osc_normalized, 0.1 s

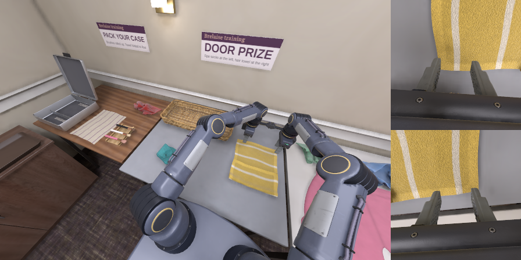R 667 -171 870, -3 0 -100, 100 7 -3, 44. L 654 13 870, -3 0 -100, -100 -7 3, 44. Base. Camera 45 38 1518, 59 33 -74, 49 -87 0

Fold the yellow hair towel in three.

[0.010, 0.001, 0.000, -0.015, -0.005, 0.001, 0.19, 0.012, 0.000, -0.002, 0.002, -0.006, 0.001, 0.19, 0.000, 0.000, 0.000]
